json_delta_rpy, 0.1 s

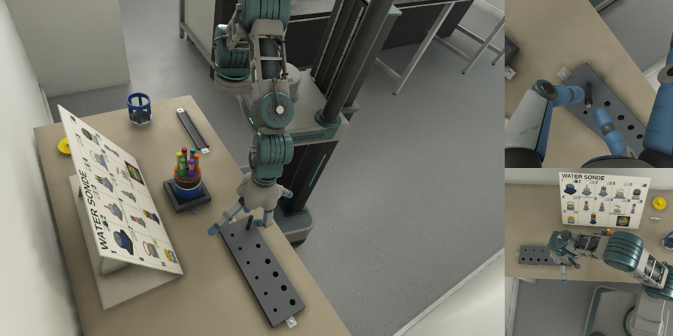R 269 405 93, 0 1 -100, -26 97 1, 26, tips 0 -22 157, 124 0 138, 0 23 157, -124 0 138. Camera 525 795 819, -32 -57 -76, -94 31 16

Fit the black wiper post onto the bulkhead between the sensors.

{"arm": {"grip": 0.15, "thumb": {"thumb_x": 0.0, "thumb_y": 1.5, "thumb_z": 0.3}, "middle": {"middle_x": 0.0, "middle_y": -2.3, "middle_z": -0.1}}}
